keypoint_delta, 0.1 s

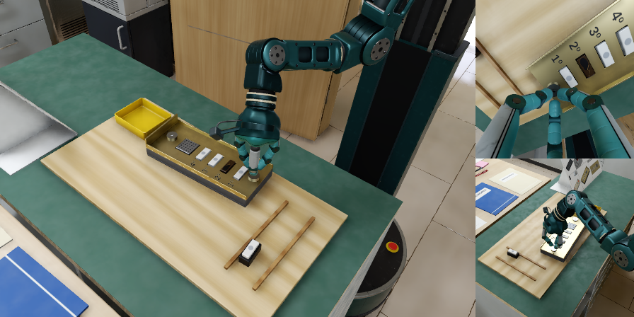R 64 653 641, 0 100 1, 14 -1 99, 9, tips 0 -13 154, 11 7 154, -11 6 154. Base. Camera 1591, 3 70 71, 100 -4 0

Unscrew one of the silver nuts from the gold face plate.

R502497499497500505500500496t500501499i499499499m500500499 B500500500
